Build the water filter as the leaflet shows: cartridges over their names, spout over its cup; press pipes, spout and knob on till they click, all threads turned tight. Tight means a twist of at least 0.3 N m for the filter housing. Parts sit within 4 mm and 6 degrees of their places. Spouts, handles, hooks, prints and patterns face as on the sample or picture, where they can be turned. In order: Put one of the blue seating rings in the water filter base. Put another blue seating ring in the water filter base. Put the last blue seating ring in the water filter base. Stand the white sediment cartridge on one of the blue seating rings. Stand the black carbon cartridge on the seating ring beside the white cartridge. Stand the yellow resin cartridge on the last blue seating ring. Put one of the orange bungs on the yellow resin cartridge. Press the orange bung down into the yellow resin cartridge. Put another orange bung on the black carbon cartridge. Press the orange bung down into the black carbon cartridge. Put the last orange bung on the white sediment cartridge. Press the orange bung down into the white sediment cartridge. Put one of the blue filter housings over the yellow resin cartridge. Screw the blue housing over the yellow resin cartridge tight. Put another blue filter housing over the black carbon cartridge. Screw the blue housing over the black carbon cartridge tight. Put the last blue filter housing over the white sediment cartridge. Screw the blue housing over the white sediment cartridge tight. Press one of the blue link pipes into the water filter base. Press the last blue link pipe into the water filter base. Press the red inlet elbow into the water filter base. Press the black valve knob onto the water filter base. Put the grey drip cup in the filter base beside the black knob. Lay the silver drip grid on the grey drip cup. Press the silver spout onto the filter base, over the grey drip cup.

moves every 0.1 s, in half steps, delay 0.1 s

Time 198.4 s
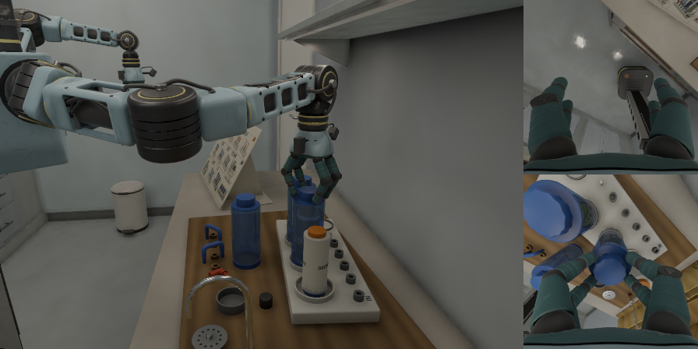C518 R528560414500600500581500441038t519473631i519527631m481528631r481473631e470515365 L386532564500600500567500426112t519566631i519434631m481434631r481566631e314469538

R497498500499342499500
R497498500499342499500
R497500500500344500500
R497498500500344500500
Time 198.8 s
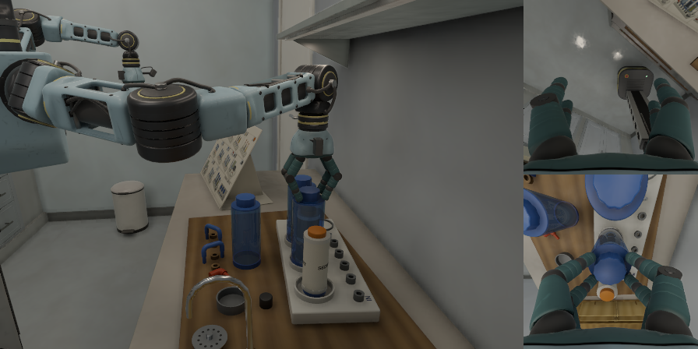C518 R528560414500600500597500523039t519473631i519527631m481528631r481473631e470515365 L386532564500600500567500426112t519566631i519434631m481434631r481566631e314469539

R497498500500344500500e503496503
R497498500500344500500
R499498499500344500500
R497498500500344500500
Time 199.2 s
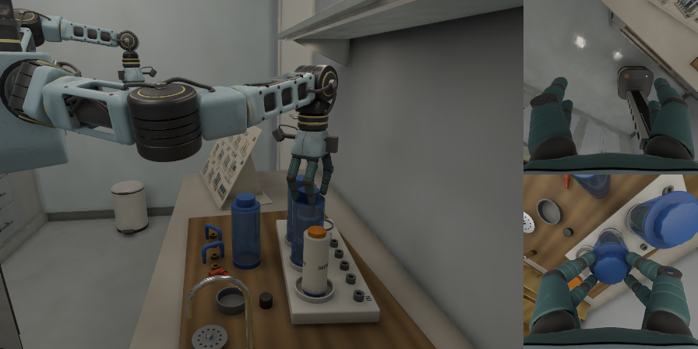C518 R528560414500600500547500588039t519473631i519527631m481528631r481473631e470515365 L386533564500600500567500426112t519566631i519434631m481434631r481566631e314469539

R497498500500342500500
R497498500499342499500
R497500500499342499500
R497500500500344500500
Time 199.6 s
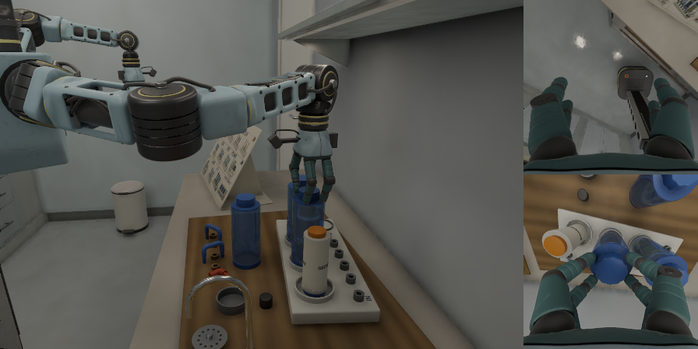C518 R528560414500600500463500593039t519473631i519527631m481528631r481473631e470515365 L386532564500600500567500426112t519566631i519434631m481434631r481566631e314469538

R497498500500344500500e501496501
R499498499500344500500
R499498499501344499500
R496498498501344499500
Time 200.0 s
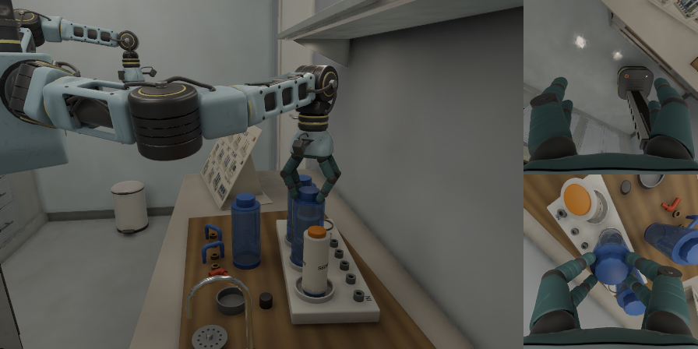C518 R529560414500600500406500533039t519473631i519527631m481528631r481473631e470515365 L386532564500600500567500426112t519566631i519434631m481434631r481566631e314469538

R496498498501350499500
R497498500499390499500
hold
R497498500500474500500
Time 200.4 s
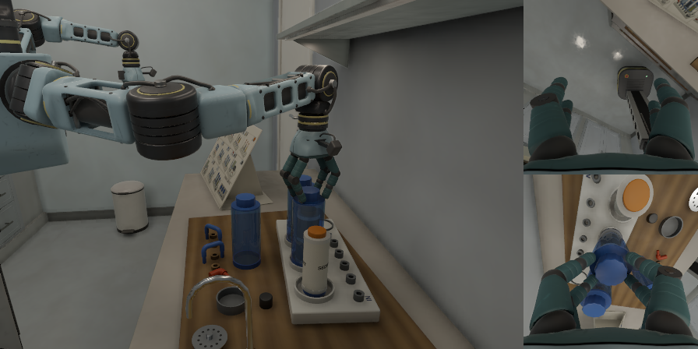C518 R528560413500600500411500455039t519473631i519527631m481528631r481473631e470515365 L386532564500600500567500426112t519566631i519434631m481434631r481566631e314469538

hold
hold
hold
hold
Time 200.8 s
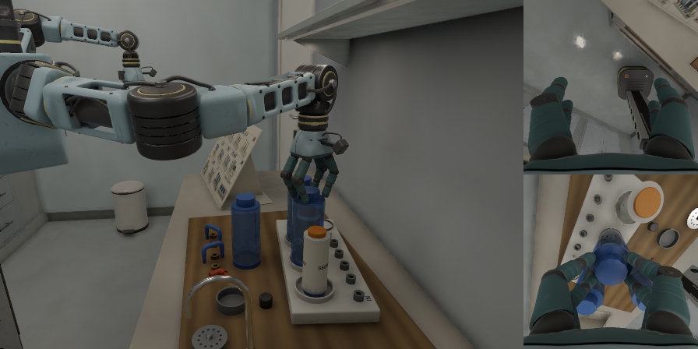C518 R528560414500600500416500445039t519473631i519527631m481528631r481473631e470515365 L386532564500600500567500426112t519566631i519434631m481434631r481566631e314469538

R499500499500506500500t500510500i500490500m500490500r500505500
R499500499500510500500
R497500500500520500500t500504500i500496500m500495500r500505500
R497498500499530499500t500501500i500496500m500501500r500505500
